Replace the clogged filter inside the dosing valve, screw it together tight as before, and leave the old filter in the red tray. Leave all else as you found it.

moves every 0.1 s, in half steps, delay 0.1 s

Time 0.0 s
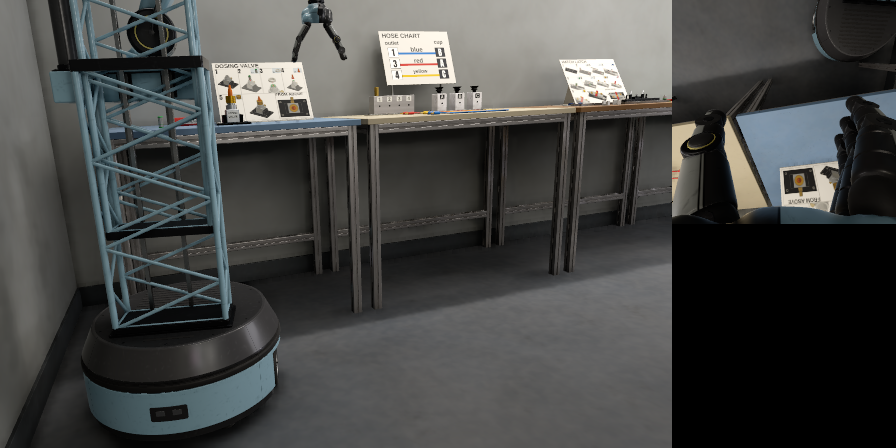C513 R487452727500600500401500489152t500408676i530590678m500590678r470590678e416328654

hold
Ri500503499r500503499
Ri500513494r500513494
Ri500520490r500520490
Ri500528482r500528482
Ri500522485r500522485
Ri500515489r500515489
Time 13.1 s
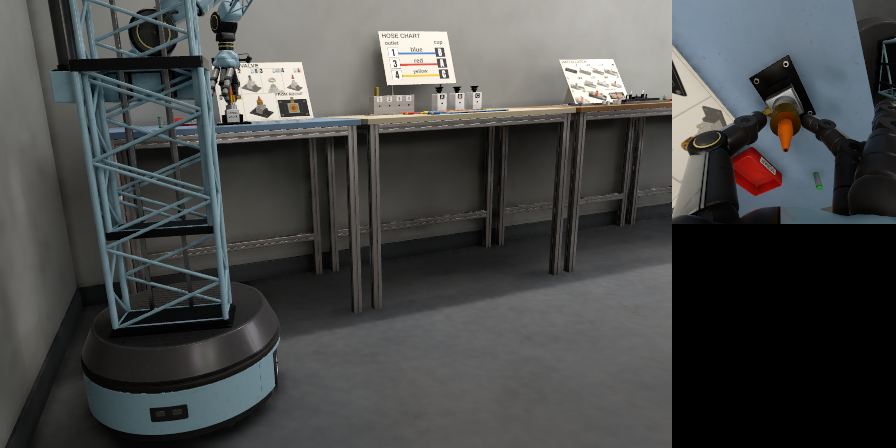C513 R395484764500600500463500407047t500464676i530621660m500534678r470621660e451360679

R500498500500596502500e451452496
R500498500498598500500
R500498500498600500500i500501499r500501499e445456501
R500500500500600500500
R500498498500600500500
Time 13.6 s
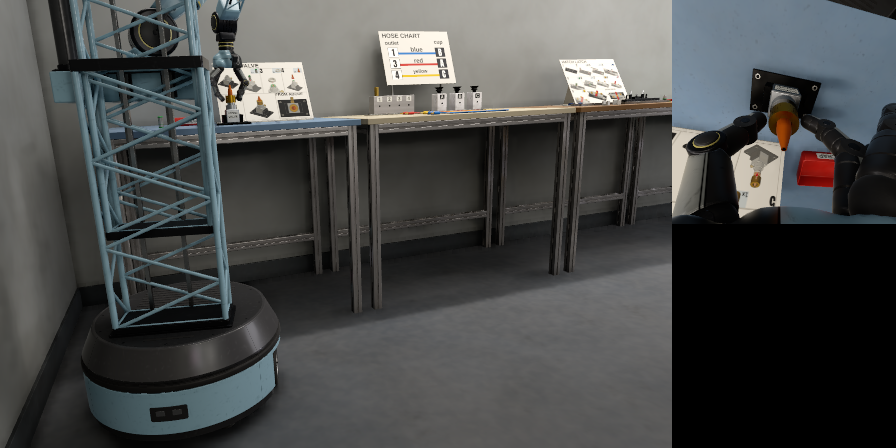C513 R394484764500600500405500470046t500464675i530624657m500534678r470624657e437348679

R500498498500600500500e443462502
R500498500500600500500
R502500500500600500500
R500500500500600500500
R498500498500600500500e448474505
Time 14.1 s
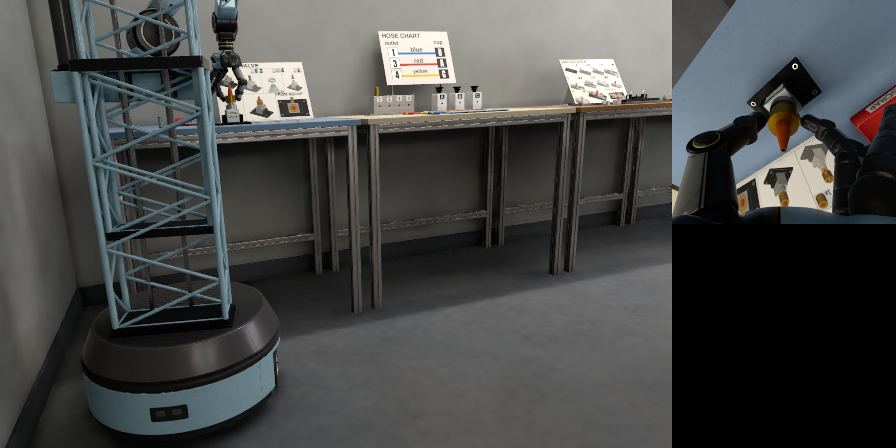C513 R395484764500600500418500558046t500464675i530625657m500534678r470625657e421339681

R500498498498600502500
R500498500500600502500
R500500500500600500500
R498500500500600500500e452484506
R500500500498600500500
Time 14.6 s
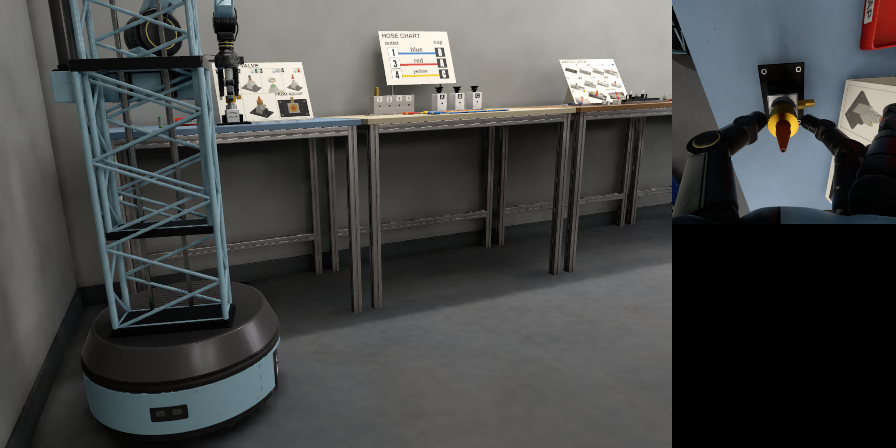C513 R395484764500600500487500599046t500464675i530625657m500534678r470625657e410334682

R502498500498600500500
R498498500500600500500e460490505
R498498500500600500500
R500500500500600500500
R500500500500598500500
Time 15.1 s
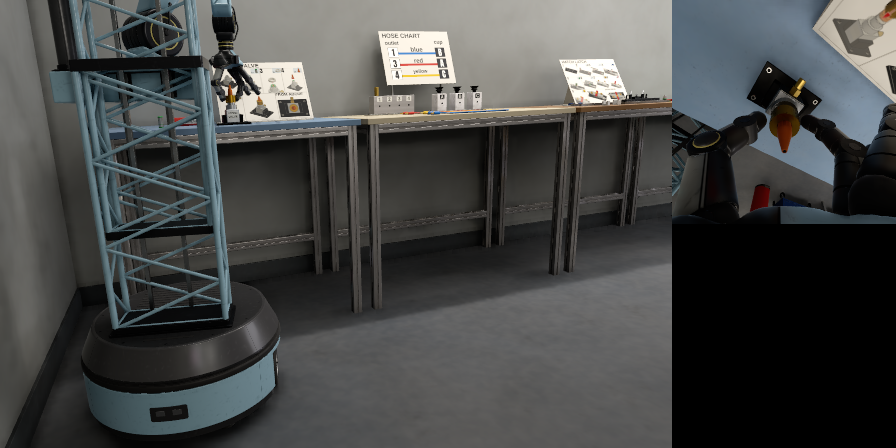C513 R395484764499600500577501564046t500464675i530625657m500534678r470625657e398331684

R500500500500596498500e468494505
R500500500500596498500
R500500500500596500500
R498498500500596500500
R500498500500596500500
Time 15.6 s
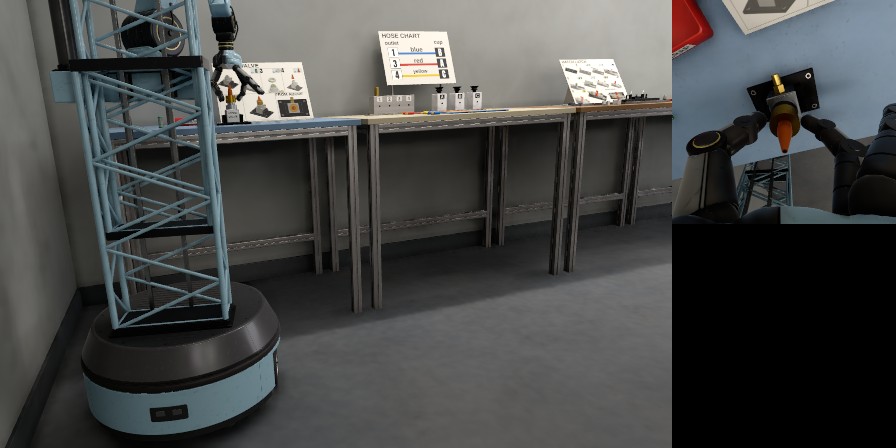C513 R395484764500600500599500490046t500464675i530625657m500534678r470625657e391330685

R502500502498596500500e477498506
R502500500498596500500
R500500500500594500500
R498500500500584500500
R500500500500566500500
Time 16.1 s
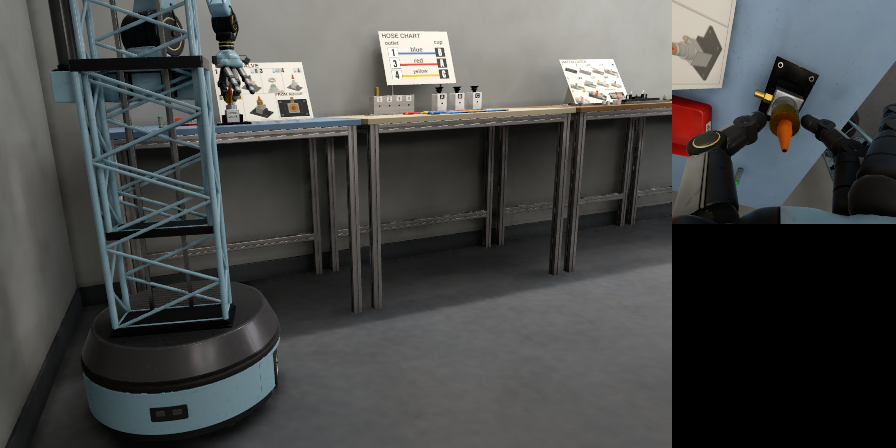C513 R395484764500600500556501417046t500464675i530625657m500534678r470625657e383329686

R502500500500538498500
hold
hold
hold
Rt500501500m500498500
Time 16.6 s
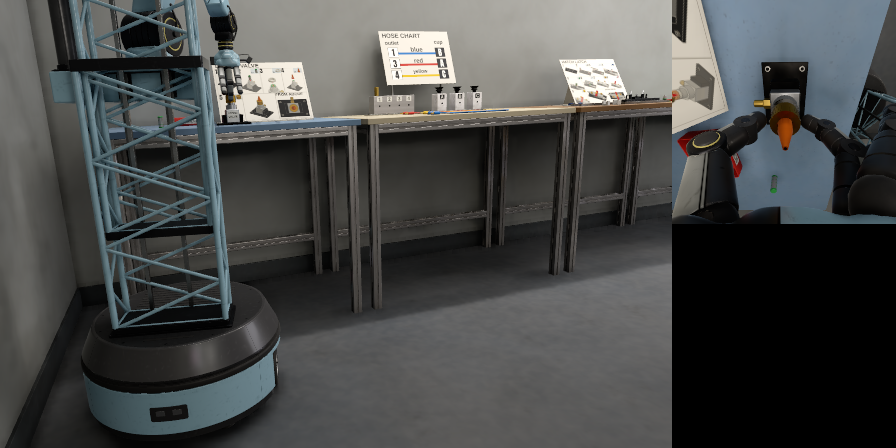C513 R395484764500600500528500404046t500464675i530625657m500534678r470625657e380329687

R500500500t500504500m500495500
R500500500500498500500
Rt500504500m500495500
Rt500504500m500501500
R500500500500498500500t500504500m500501500
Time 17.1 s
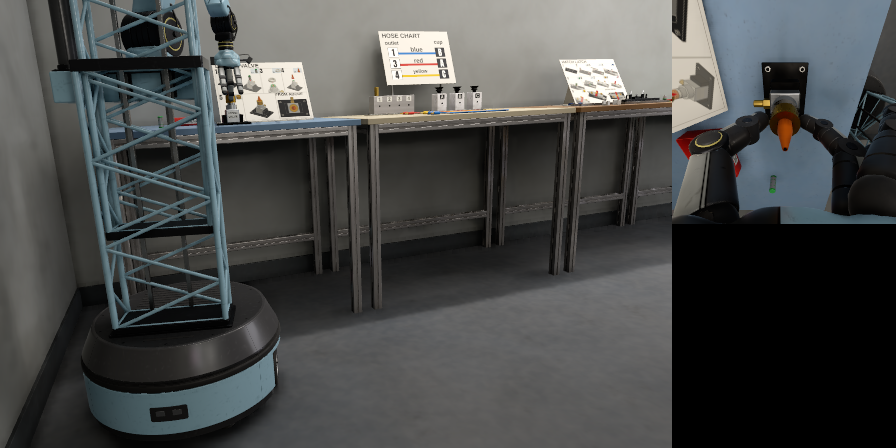C513 R395484764500600500528500404039t500467675i530625657m500530678r470625657e380329687

R500500502500492500500t500504501
R500500500500484500500t500504501
R500500500500466500500t500504499i500499501m500490498r500499501e518500497
R500500500500446500500t500515494i500494505m500473491r500494505
R502500500500426500500t500525489i500493506m500459482r500493506
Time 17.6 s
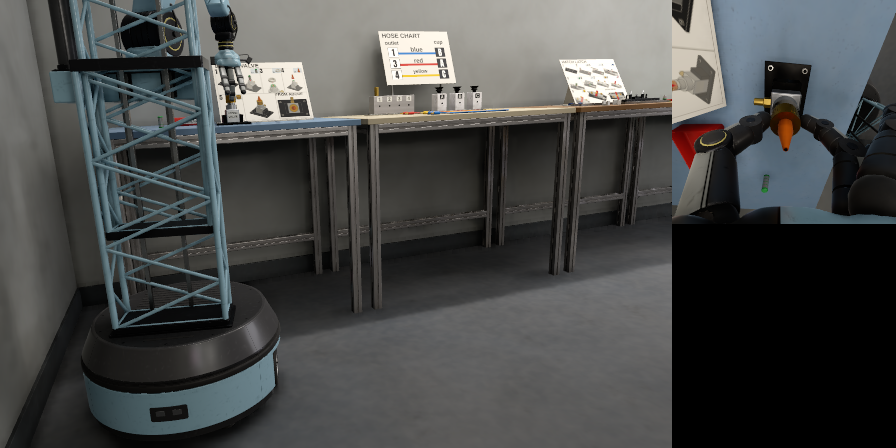C513 R395484764500600500541500409037t500471676i530625657m500531678r470625657e382329687

R500500500500412500500t500527488i500493506m500457480r500493506
R500498500500406500500t500528488i500492506m500456479r500492506
R500498500500404502500i500492506r500492506
R500498500500404502500i500492506r500492506e535504492
R500498500502404500500i500492505m500457480r500492505
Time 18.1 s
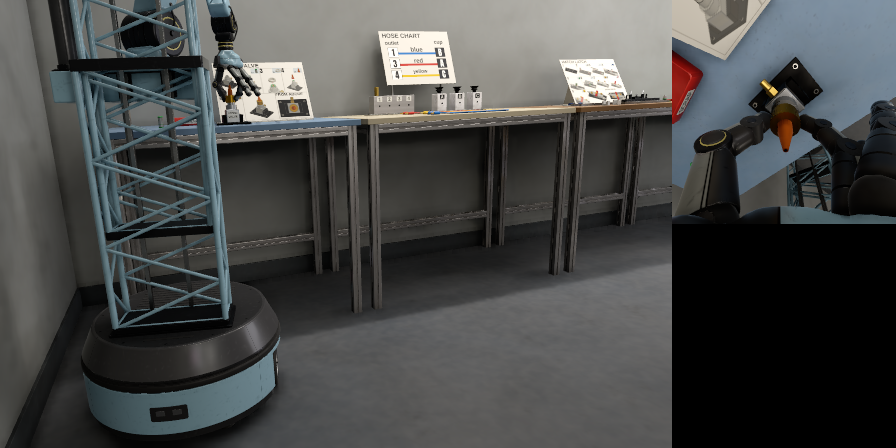C513 R395484764500600500593500463032t500473675i530614666m500528677r470614666e388330686

R500498502502404500500i500492505r500492505
R500498502500404502500
R500498502500402502500i500493504r500493504e539506493
R500498502500400500500
R498498502502400500500
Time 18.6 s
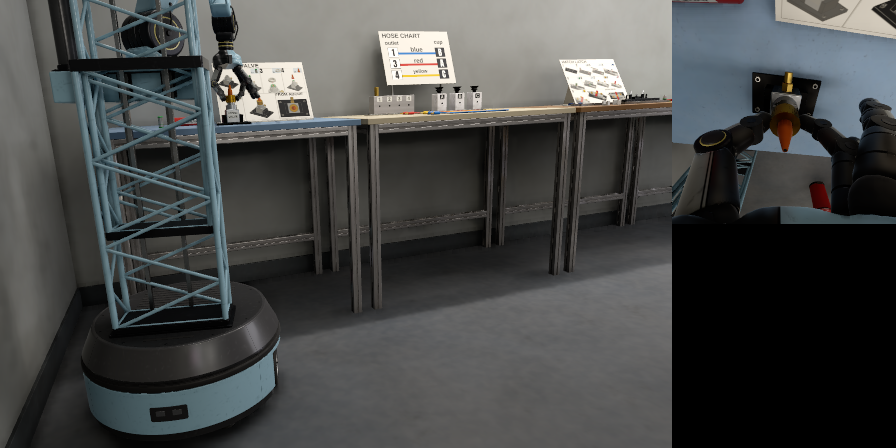C513 R395484763500600500583500556032t500472675i530602673m500528677r470602673e398331684

R498498502500400502500e543510493
R498498502500400502500i500498501r500498501
R498498502500400500500
R498498502500400500500e546514494
R498498502500400500500
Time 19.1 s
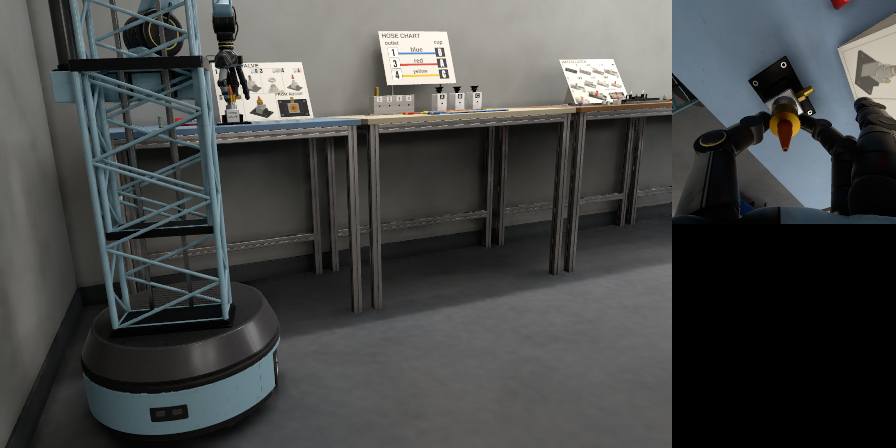C513 R395484763500600500516500599032t500472675i530599675m500528677r470599675e406333682

R498498502500398502500
R496498503500396500500e556522495
R496498503500394500500
R496498503500394500500
R496498503500396500500
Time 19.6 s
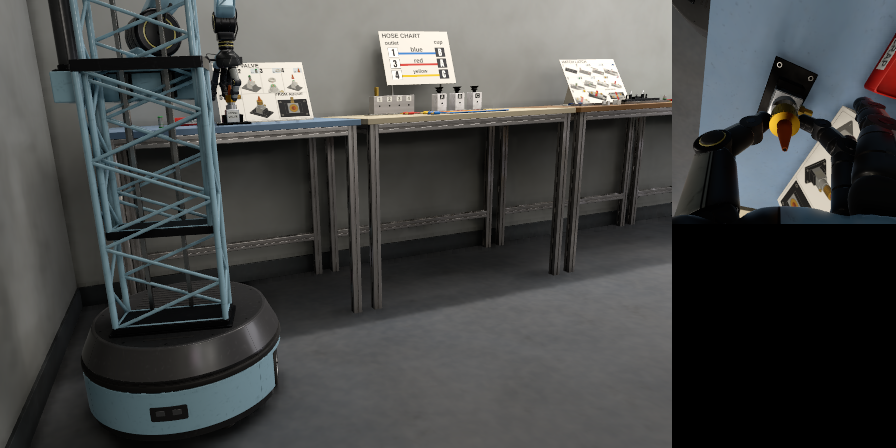C513 R395484763500600500424500565032t500472675i530599675m500527677r470599675e422339680

R496498503500396500500e564536495
R496498501500398500500
R496498503500398500500
R496498501500400500500e563544499
R496498501500400500500
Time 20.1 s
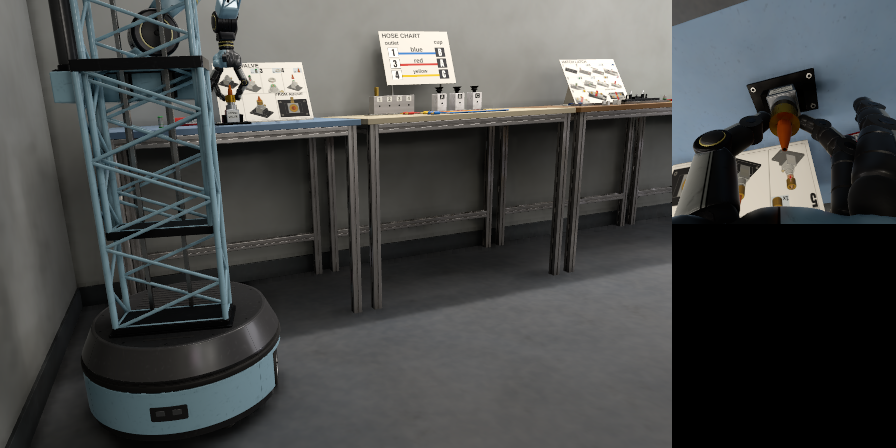C513 R395484764500600500401500486032t500472675i530599675m500527677r470599675e435347679

R496498501500402500500
R496498501500402500500
R496498501500404500500e555552501
R496498501500404500500
R496498501500406500500
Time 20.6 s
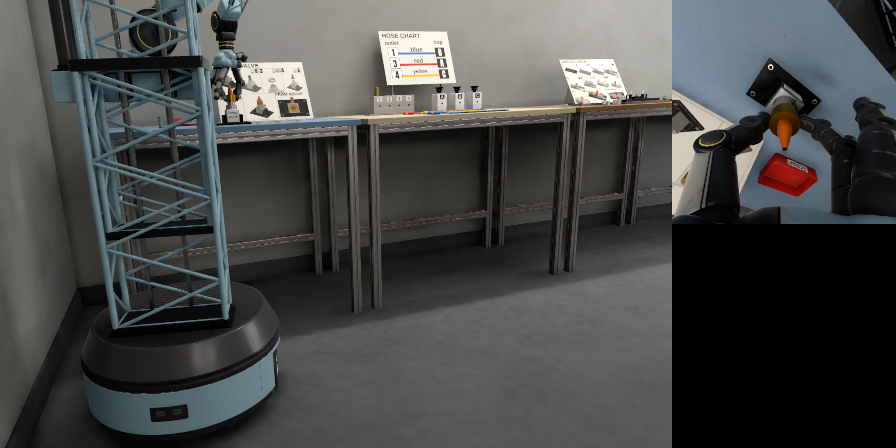C513 R395484764500600500456500410032t500472675i530599675m500527677r470599675e453362679

R496498501502406500500
R498498500502408500500e543552501
R498498500500414500500
R498498500500424500500
R498498500500446500500
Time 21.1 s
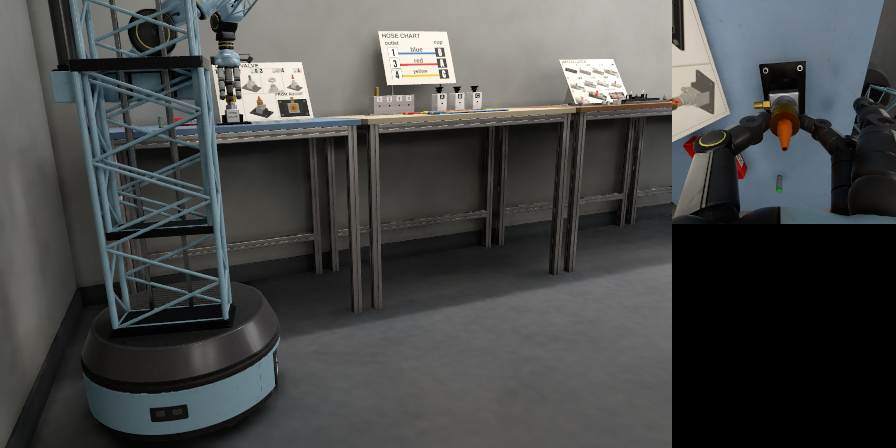C513 R395484764500600500535500406032t500472675i530599675m500528677r470599675e462374679

hold
hold
Rt500527489i500499500m500460482r500499500
Rt500514496m500479494
Rt500499500i500501500m500499500r500501500
Ri500501500m500501500r500501500
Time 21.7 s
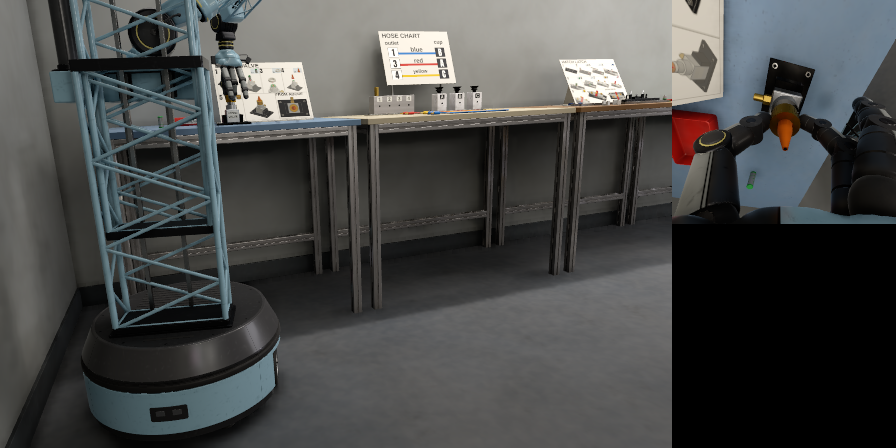C513 R395484764500600500550500414033t500472675i530597675m500528678r470597675e463375680

R498500500502502500500
R500500500502504500500t500500499
R500500500500510500500t500499500m500500499
R500500500500526502500t500496500m500502500e495492497
R498500500500546500500t500495500m500503500
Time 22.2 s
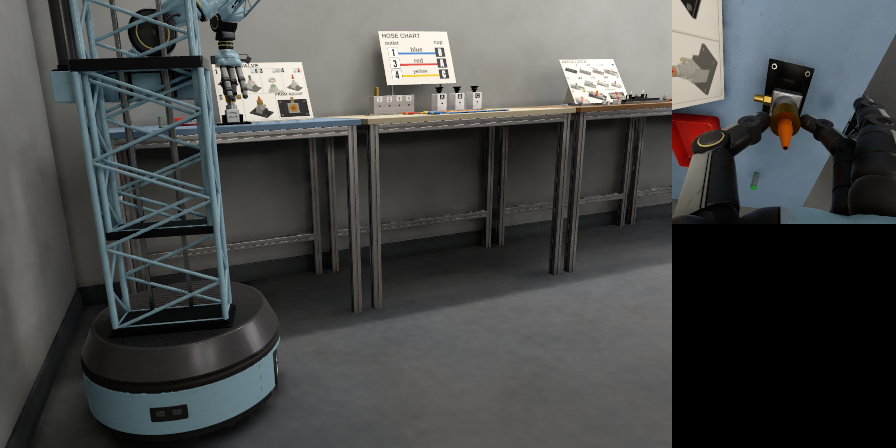C513 R395484764500600500545500411038t500470675i530599675m500531678r470599675e463375680

R500500498500568500500t500496500
R500500500498584500500i500506497m500501500r500506497e467458497
R500500500500592500500i500514492r500514491
R500500500500594500500t500499500i500518488r500518488e461452497
R500498498500596500500i500515489r500516488
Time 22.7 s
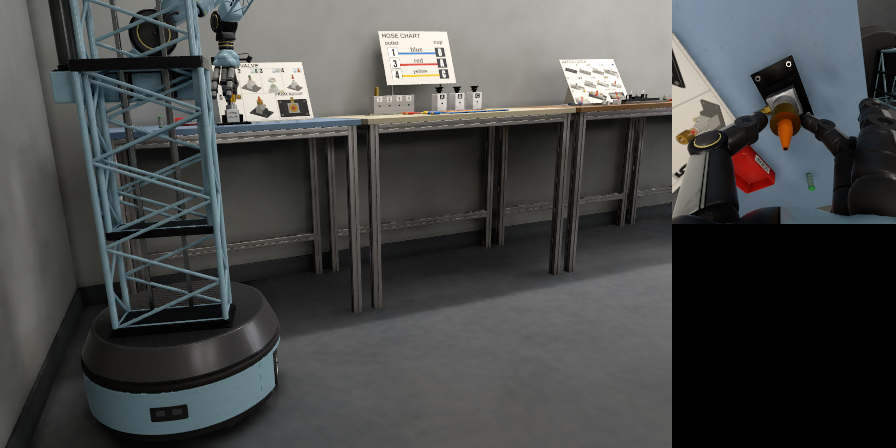C513 R395484764500600500470500405045t500465675i530611668m500533678r470610668e453363679

R502498500500596502500i500508494r500513490
R502498500500596500500i500507495r500509493e451452498
R500498500498598500500i500506495
R498500500498600500500i500505495r500502498
R500500500500600500500i500506495
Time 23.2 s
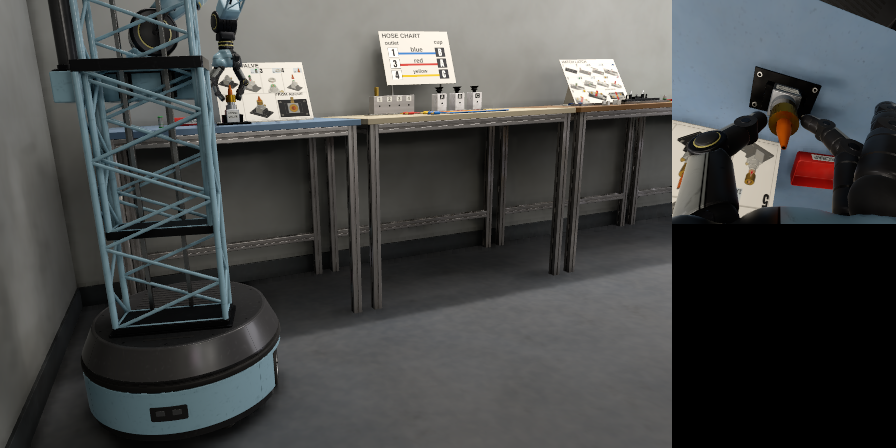C513 R395484764500600500411500455045t500465675i530619662m500533678r470624657e443353679

R500498498500600500500r500500499e441458500
R500498498500600500500i500503497r500504496
R502500500500600500500r500503497
R498500500500600500500i500501499r500503497e446470503
R498498500500600500500i500505496r500503497
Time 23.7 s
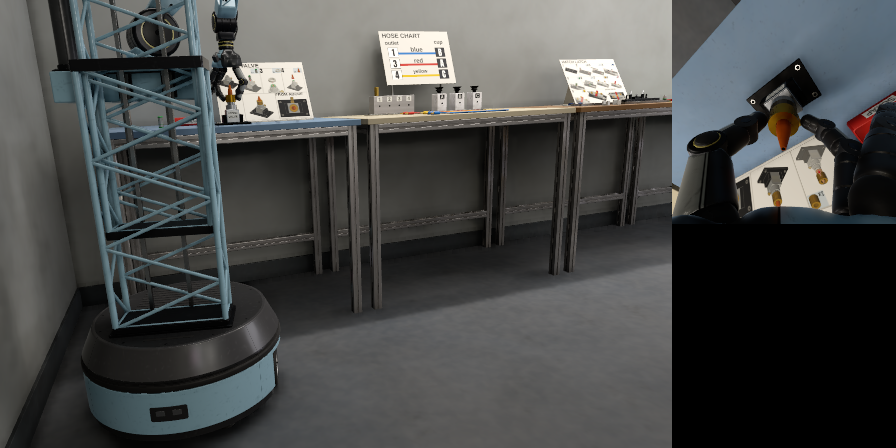C513 R395484764500600500414500551045t500465675i530621661m500533678r470620661e424340680

R500498498500600500500i500505496r500503497
R500498500500600500500i500502498r500503497
R500500500500600500500e454482506
R502500500500600502500i500500499r500503497
R500500498500600502500i500503497r500503497
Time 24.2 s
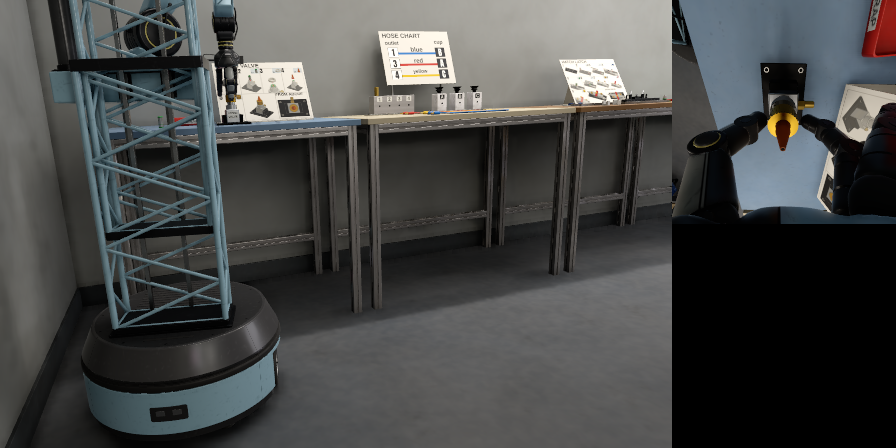C513 R395484764500600500479500598045t500465675i530622659m500533678r470618663e412335681

R498498498500600500500
R498500500498602500500e459488507
R500500502500602500500
R500500500500600500500r500506495
R498498498500598500500e466492506
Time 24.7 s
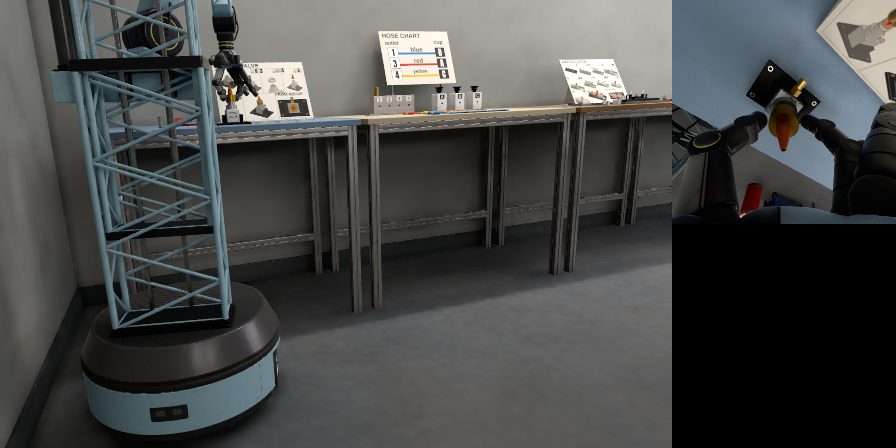C513 R395483764500600500572500569045t500465675i530623659m500533678r470616665e399331683

R500498500500598500500
R502500502500596500500r500505496
R500500500498596500500r500505496
R498500500498596500500r500505496
R500500500500596500500r500504496e472498505
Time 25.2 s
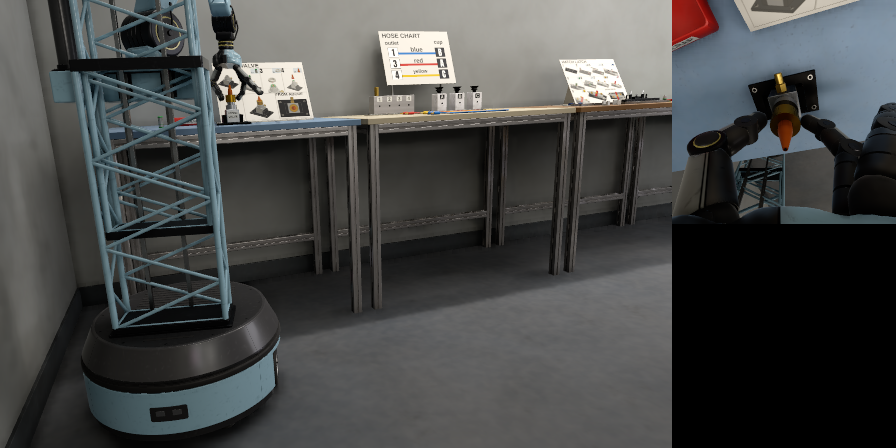C513 R395483764499600500600501497045t500465675i530623659m500533678r470621660e392330684

R500498500500596498500r500503497
R502498500500596498500
R500500502500596500500
R500502500500592500500e479500506
R500500500500582500500
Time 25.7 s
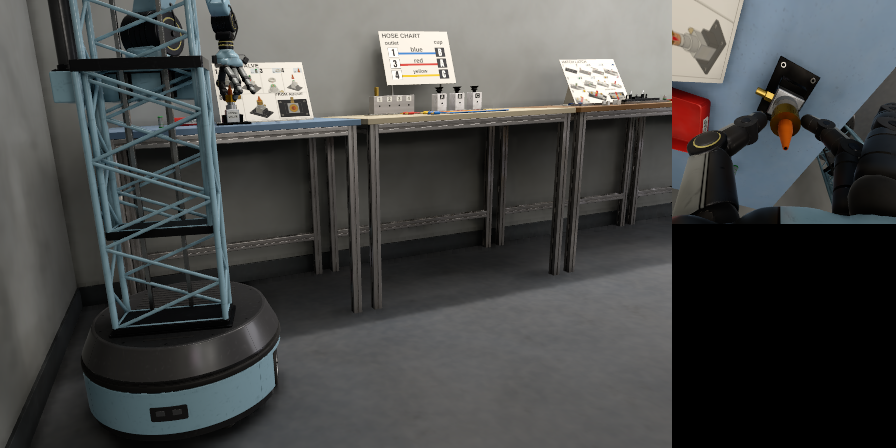C513 R395483764500600500562501421045t500465675i530623659m500533678r470624657e384329686

R500498500500566500500
R500500500500536500500
R500500500
hold
hold
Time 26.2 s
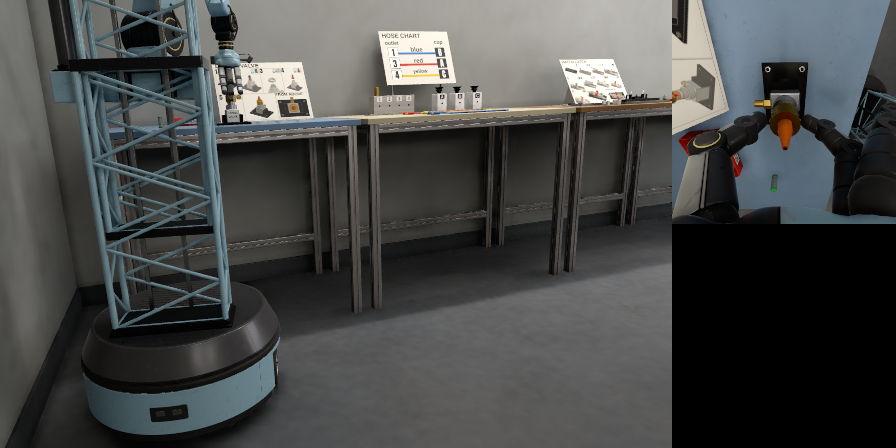C513 R395483764500600501527501404045t500465675i530623659m500533678r470624657e381329686

Rt500501500i500502498m500498500
Rt500504500m500495500
hold
R500500500500498500500t500504500m500495500
Rt500504501m500501500
R500500500500496500500t500504501m500501500
